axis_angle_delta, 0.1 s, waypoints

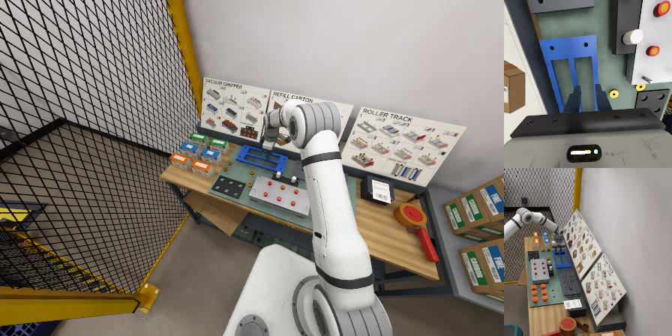R 585 385 900, 0 -1 -100, -100 -10 0, 27. Base. Camera -9 185 1573, 55 28 -79, 46 -89 0

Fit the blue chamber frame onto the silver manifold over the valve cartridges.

position: 1.4 2.5 -1.2; rotation: 0.83 -0.55 0.08 0.3
base: 0.1 0.0 0.0
